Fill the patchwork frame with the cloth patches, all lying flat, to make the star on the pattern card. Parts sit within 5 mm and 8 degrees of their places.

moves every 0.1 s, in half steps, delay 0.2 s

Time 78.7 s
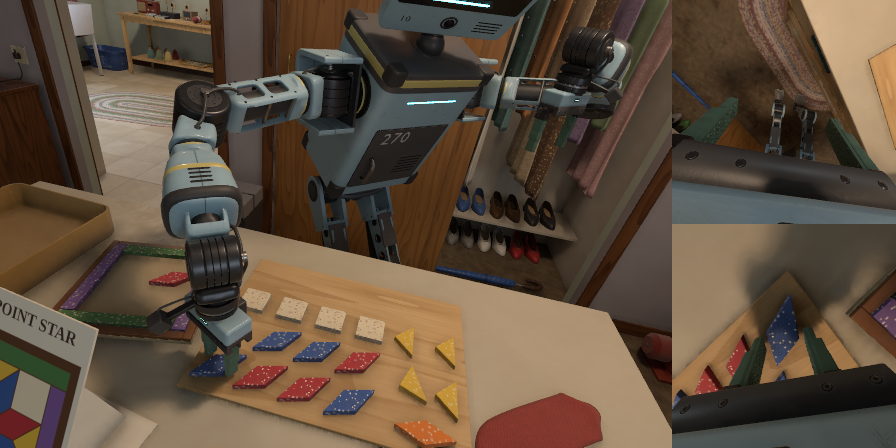C532 R465642355501600501423500564048e441557422 L629567462500600500415500447110e679543511

hold
R500500498500500500497
hold
R502500500500500500497
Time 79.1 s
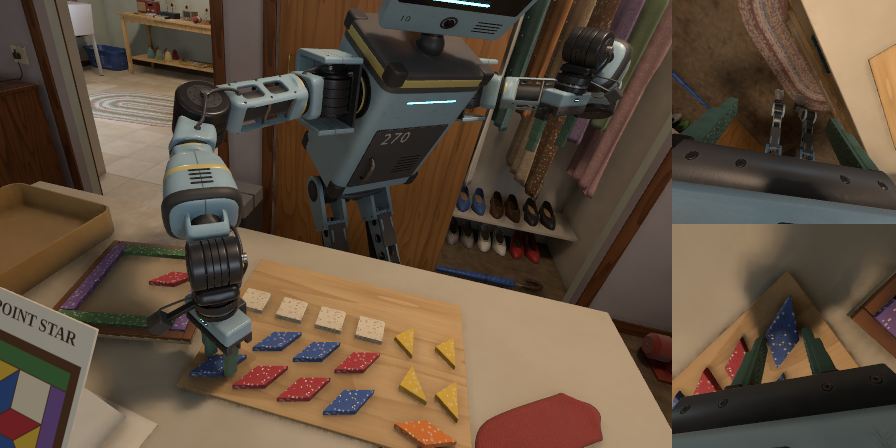C532 R465642355501600500423501564045e441557422 L629567462500600500415500447110e679543511

hold
R500500500500500500497
hold
hold
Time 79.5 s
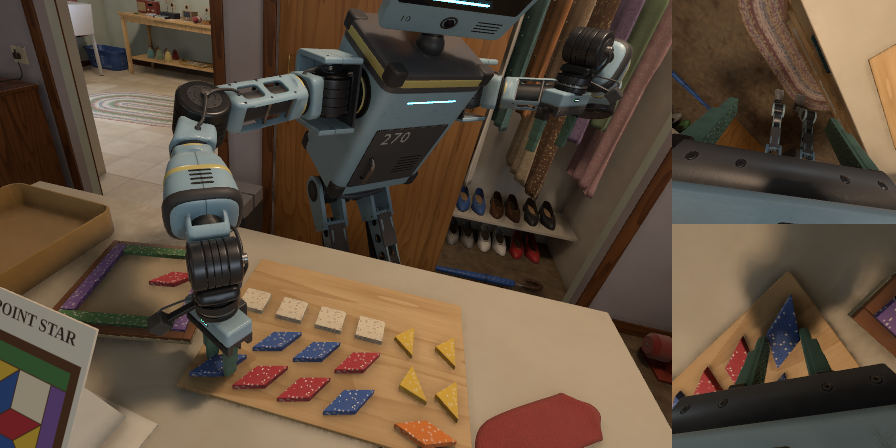C532 R465642355501600500423501564039e441557422 L629567462500600500415500447110e679543511

hold
R500482500500500500497
R498466504500498500496
R485464519500492500509
R467474540502486500497
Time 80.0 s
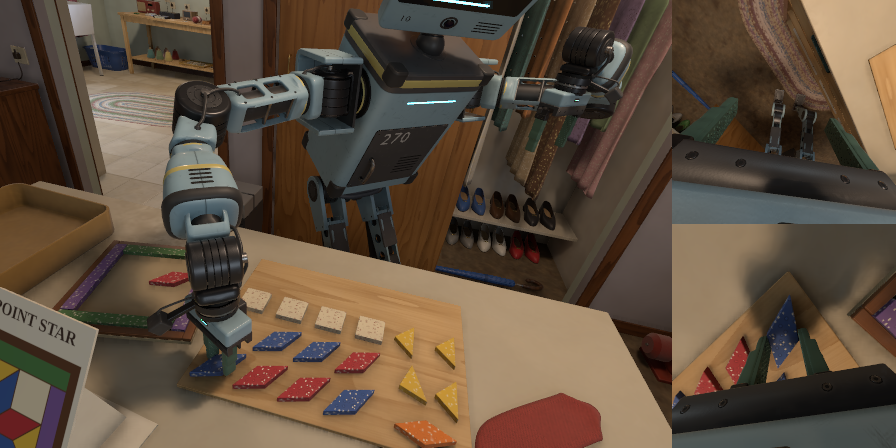C532 R465641355501600500423500564036e441557422 L629567462500600500415500447110e679543511

R451478560502480500496
R440480576500476500509
R433486585500472500497
R429496589500470500500e448514600
